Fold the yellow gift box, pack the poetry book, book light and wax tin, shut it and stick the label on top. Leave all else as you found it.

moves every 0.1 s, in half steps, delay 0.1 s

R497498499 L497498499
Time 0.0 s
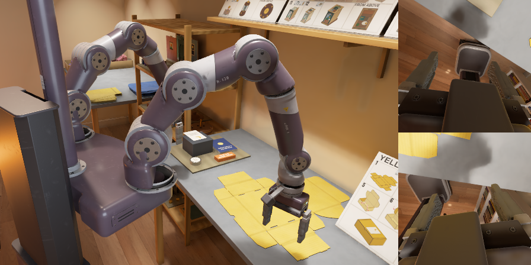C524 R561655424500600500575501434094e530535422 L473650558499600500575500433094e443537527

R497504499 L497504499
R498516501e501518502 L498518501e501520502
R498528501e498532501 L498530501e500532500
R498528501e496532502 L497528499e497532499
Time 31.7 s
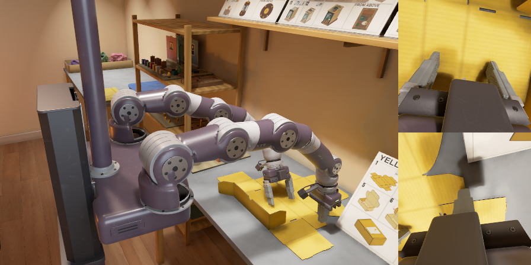C524 R611685475510599505545500411000e555589445 L585691506519588457409500459089e519601516

R470468558506500504500
R466474566511500506500
R467496567516500508500
R469520562519500510500
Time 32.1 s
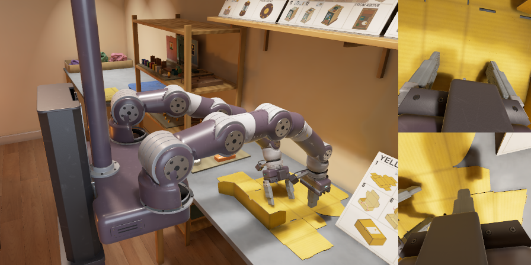C524 R604679488507599510544506411000e551584450 L585691506519588457409500459089e519601516

R477536548516500508500
R484542535511500506500
R489542522
R494536511
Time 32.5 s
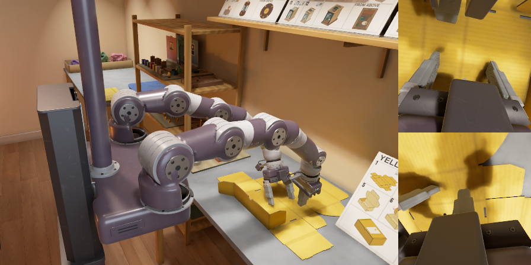C524 R599686498502598519544517412000e550592453 L585691506519588457409500459089e519601516

R497520503
hold
R500502500
hold
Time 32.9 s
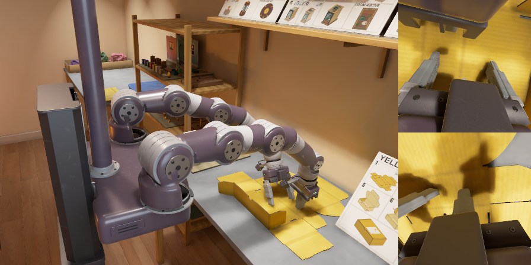C524 R599690499502598520544517412000e550597454 L585691506519588457409500459089e519601516

hold
R512478476497500499540
R523458452493500499540
R534464430491500499540
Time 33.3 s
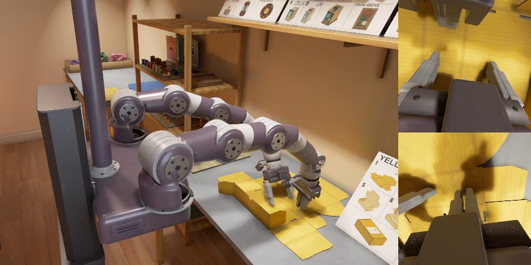C524 R601687496502598519544516412024e550595453 L585691506519588457409500459089e519601516

R539486415489500500521
R537508422491500499500
R530526440491500499500
R516532465
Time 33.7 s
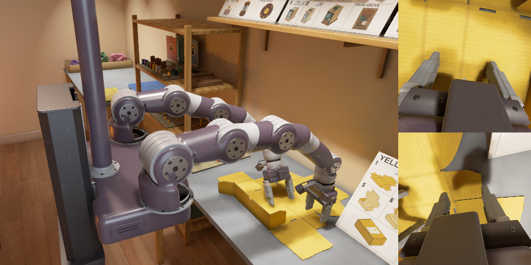C524 R608686480503599512544510411060e554591446 L585691506519588457409500459089e519601516

R504526490
R500524500
R500522500
R500514500
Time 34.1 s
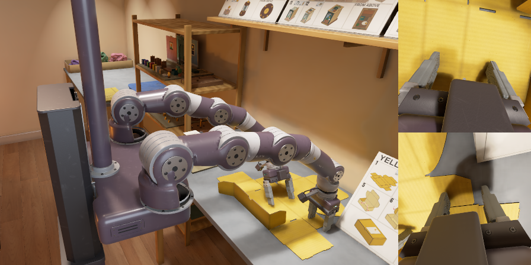C524 R610692477503599510544508411060e555599444 L585691506519588457409500459089e519601516

hold
R499506498500498500500
hold
hold
R500502500
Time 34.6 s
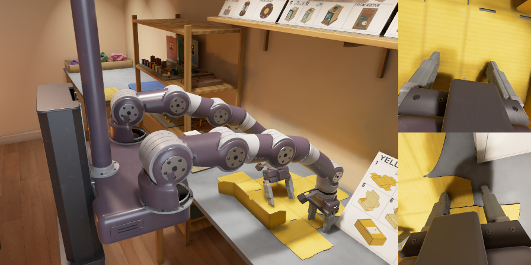C524 R610692477503599510545507411059e555601444 L585691506519588457409500459089e519601516

R500498504
R495498513 L497520493
R489498522 L498520490
hold
R497498503
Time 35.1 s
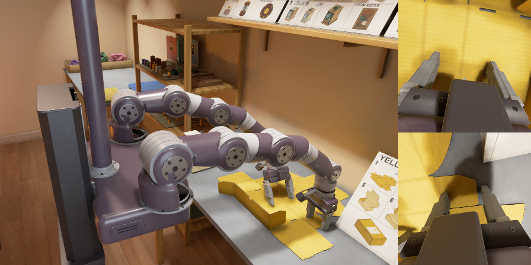C524 R608692480503599510545508411060e554601445 L585691506519588457409500459089e519601516

R499496498
R502494499
R500486500
R497474503
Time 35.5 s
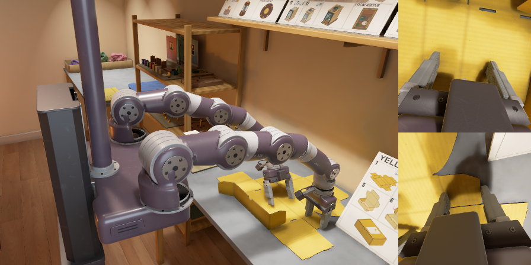C524 R608691480503599510545508411060e554600446 L585691506519588457409500459089e519601516

R495462509
R496458506
R512470471492500497500
R532486435486500493460
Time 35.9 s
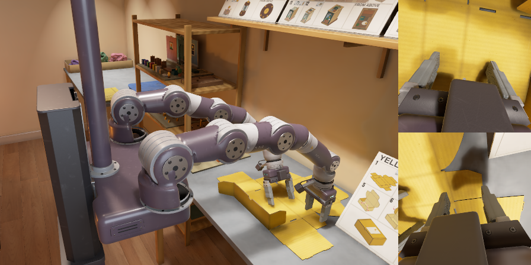C524 R607684482503599510545508411060e554591447 L585691506519588457409500459089e519601516

R534506430490500496460 L497518493
R527518446496500500471 L496518495
R516514470
R504504490
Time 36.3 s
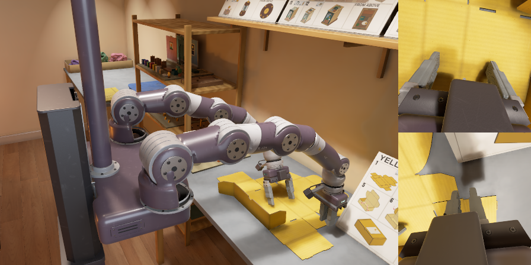C524 R614684469506600504545500411020e556592442 L585691506519588457409500459089e519601516

hold
R500500500499500498483
R500500500
R500502500
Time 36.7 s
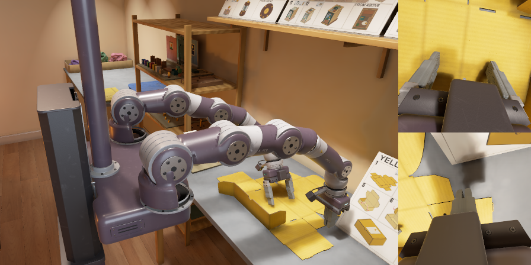C524 R614685468507600503545500411000e557592441 L585691506519588457409500459089e519601516

R498514501
R499526503
R499530503
R497530503
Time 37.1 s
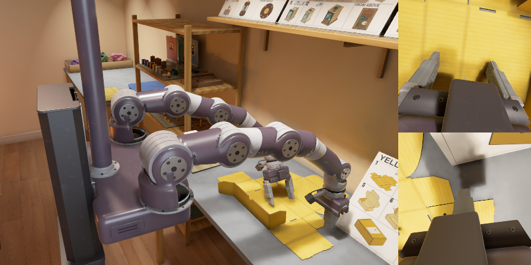C524 R614688468507600503545500411000e556595441 L585691506519588457409500459089e519601516

R494518511503500497500
R490502519504500494500
R490486519502500495500
R493476516
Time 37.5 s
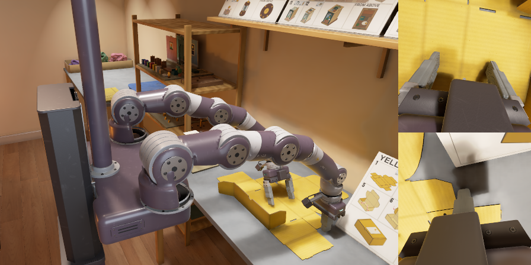C524 R613692470509600504545500411000e556597442 L585691506519588457409500459089e519601516

R493470516
R489466520
R482466531
R476466547501500502500
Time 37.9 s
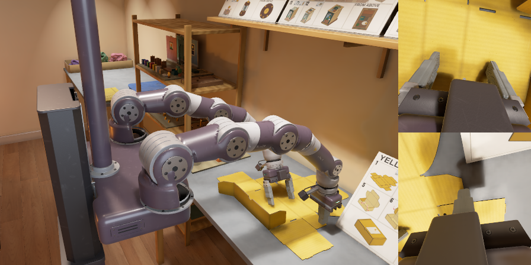C524 R611686474510599505545500411000e555590445 L585691506519588457409500459089e519601516

R470468560506500504500
R467474567511500506500
R466496566515500509500
R470520560519500510500
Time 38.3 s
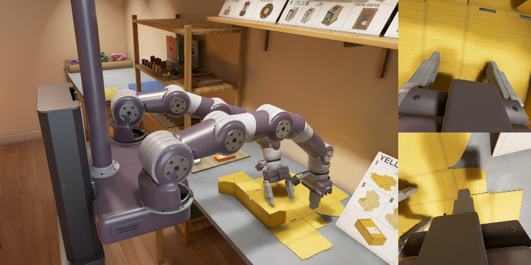C524 R605679486508599509545504411000e551584450 L585691506519588457409500459089e519601516

R475536549516500508500
R482542535511500506500
R489542522
R496536510
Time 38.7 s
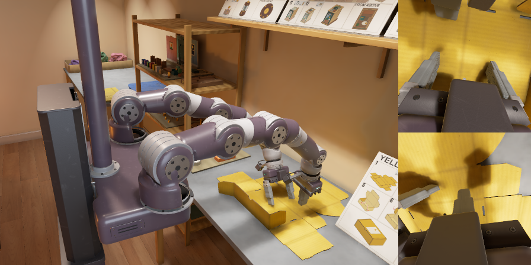C524 R599685497502598519544516412000e550592453 L585691506519588457409500459089e519601516

R498522505502500499500
hold
hold
hold
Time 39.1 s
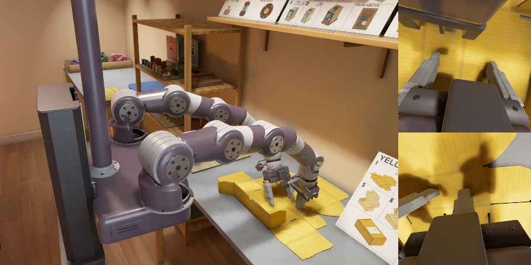C524 R599690499502598520544517412000e549598454 L585691506519588457409500459089e519601516

hold
R512478476497500499540
R523458452493500499540
R533464428491500499540
R541484414489500500533
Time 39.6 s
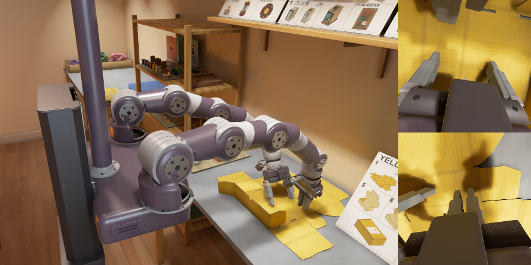C524 R601686494503598518544515412027e551592452 L585691506519588457409500459089e519601516

R537510422489500500500
R528528441491500499500
R515530468
R504526488497500499500
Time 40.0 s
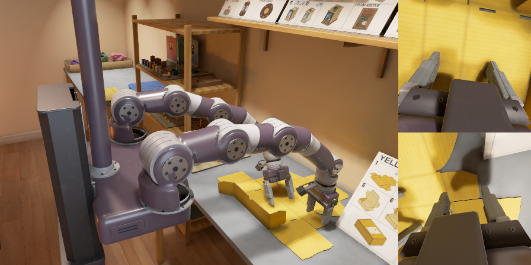C524 R609687478503599511544509411060e555594445 L585691506519588457409500459089e519601516

R499526498
R500524500
R500514500
hold
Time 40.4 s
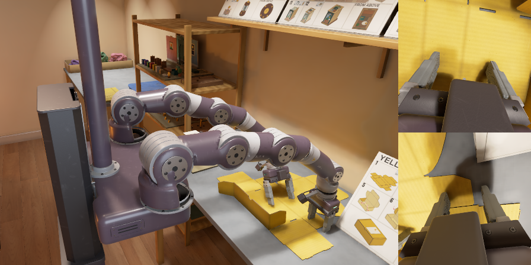C524 R610692477503599510544508411059e555600444 L585691506519588457409500459089e519601516

R500506500
hold
R501504502
R500502511
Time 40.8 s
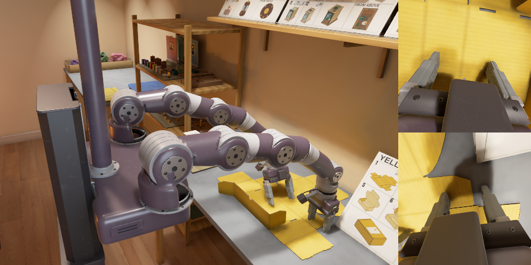C524 R610692477503599510544507411059e555601444 L585691506519588457409500459089e519601516

R500498522
R495496526 L497520493
R491498525 L496520491
R493498514
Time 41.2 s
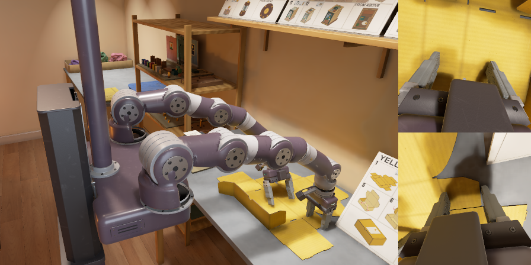C524 R609692481503599510544507411061e553603446 L585691506519588457409500459089e519601516

L498518490
R497496508
R497494508
R496484510
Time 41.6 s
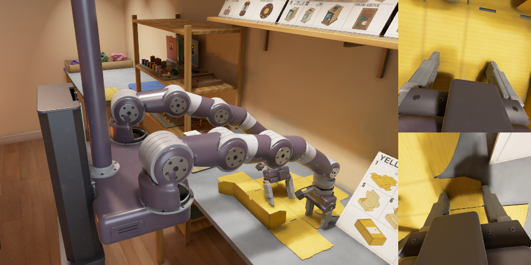C524 R609692481504600509545507411062e553603446 L585691506519589458409500459089e519601516

R495472513
R493462514
R494458507500500500500
R512470471492500497500
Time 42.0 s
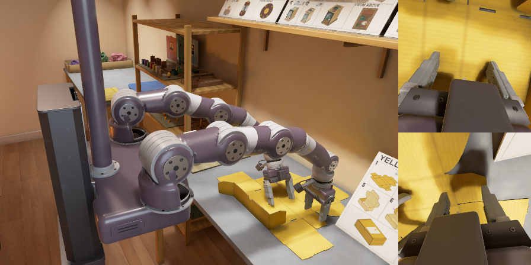C524 R608685484504599510545507411060e553596448 L585691506519588457409500459089e519601516

R531486433487500495460 L497518493
R533504428490500497460 L496518495
R527516444496500500468 L494518496
R513514469
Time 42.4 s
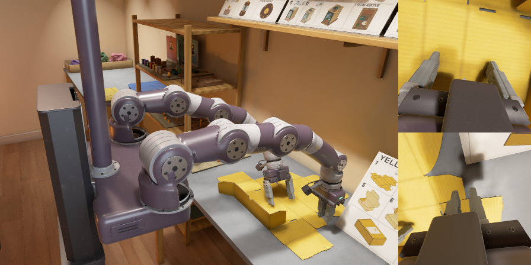C524 R613684472506600504545501411019e555592444 L585691506519588457409500459089e519601516

R504504490
hold
R498500501500500500483
hold
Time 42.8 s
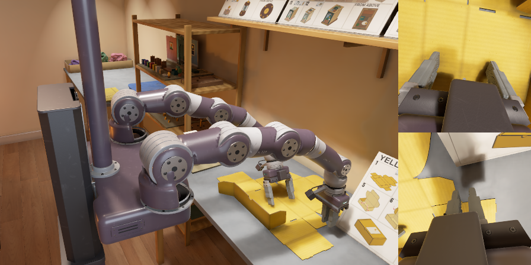C524 R615685470506600503545500411003e556594442 L585691506519588457409500459089e519601516

R500502500
R500512500
R499524503
R497530503
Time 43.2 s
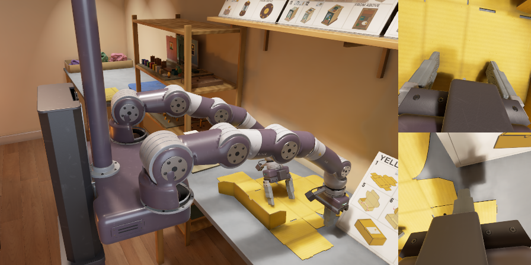C524 R615687470506600503545500411000e556596442 L585691506519588457409500459089e519601516

R497530503499500498500
R494518511502500495500
R490502519503500492500
R490486519
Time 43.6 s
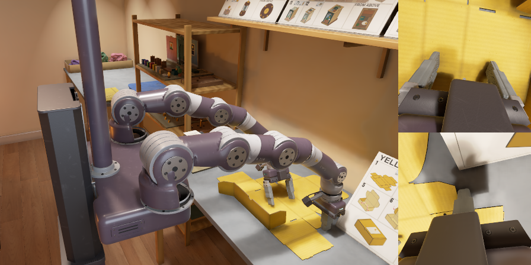C524 R614692472508600504545500410000e555601443 L585691506519588457409500459089e519601516

R491476515
R491468515
R488466522
R481466534
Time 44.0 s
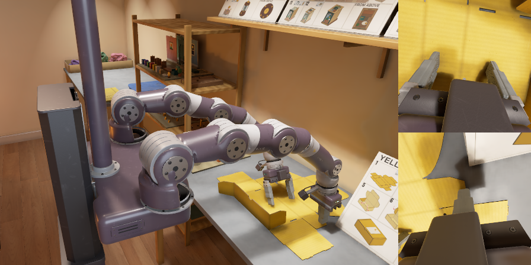C524 R612687476510599504545500410000e554594445 L585691506519588457409500459089e519601516

R477466544503500501500
R470468558506500504500
R466474566509500507500
R467496567516500508500
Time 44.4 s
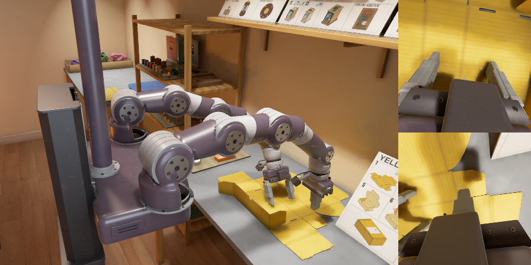C524 R606680487508599507544503410000e552587450 L585691506519588457409500459089e519601516

R469520562519500510500
R474536547516500507500
R481542534510498504500
R488540522506498504500
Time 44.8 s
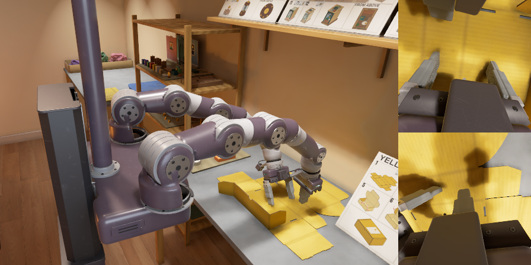C524 R600684499503598518544515411000e550591454 L585691506519588457409500459089e519601516

R494536511
R497522503
hold
hold
